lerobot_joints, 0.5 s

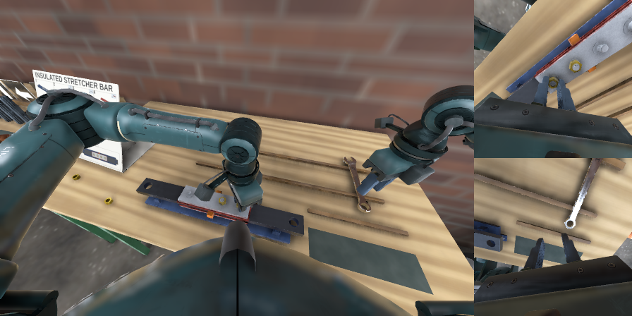R joints 83 82 -75 129 -86 96 -148, 330 -330 127, 0 0 -100, 26 -97 0, 34. L joints 90 15 -93 117 88 -88 -144, 313 -8 82, 0 0 -100, 91 41 0, 18. Torso joints 379. Base. Head 0 46. Camera 109 0 458, 70 0 -72, 0 -100 0
{"right_j1.pos": 82.5, "right_j2.pos": 82.2, "right_j3.pos": -75.5, "right_j4.pos": 128.9, "right_j5.pos": -86.3, "right_j6.pos": 96.1, "right_j7.pos": -148.1, "right_grip.pos": 31, "left_j1.pos": 89.8, "left_j2.pos": 15.0, "left_j3.pos": -92.7, "left_j4.pos": 116.9, "left_j5.pos": 88.4, "left_j6.pos": -87.5, "left_j7.pos": -144.1, "left_grip.pos": 16, "t1.pos": 379.3, "forward.pos": 0.0, "left.pos": 0.0, "turn_left.pos": 0.0, "pan.pos": 0.1, "tilt.pos": 45.9}

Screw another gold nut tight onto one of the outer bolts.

{"right_j1.pos": 82.5, "right_j2.pos": 82.2, "right_j3.pos": -75.5, "right_j4.pos": 128.9, "right_j5.pos": -86.3, "right_j6.pos": 96.1, "right_j7.pos": -148.1, "right_grip.pos": 31, "left_j1.pos": 89.5, "left_j2.pos": 15.1, "left_j3.pos": -92.7, "left_j4.pos": 116.9, "left_j5.pos": 88.2, "left_j6.pos": -87.6, "left_j7.pos": -165.3, "left_grip.pos": 30, "t1.pos": 379.2, "forward.pos": 0.1, "left.pos": 0.0, "turn_left.pos": 0.0, "pan.pos": 0.2, "tilt.pos": 45.9}
